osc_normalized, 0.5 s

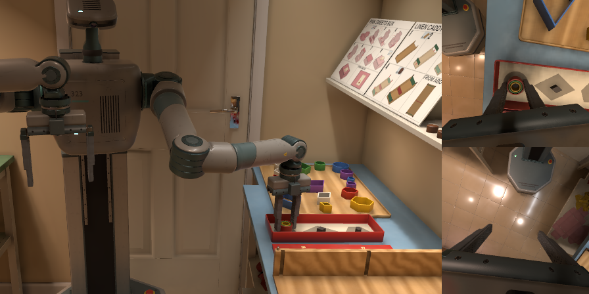R 510 -116 274, 0 0 -100, 0 100 0, 128. L 444 548 27, 0 0 -100, -1 100 0, 44. Base. Camera 1620 -95 694, -90 32 -30, 32 95 4

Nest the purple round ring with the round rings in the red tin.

[0.000, 0.000, 0.000, 0.000, 0.000, 0.000, -1.00, 0.000, 0.003, 0.017, 0.000, 0.000, 0.000, 0.07, 0.000, 0.000, 0.000]
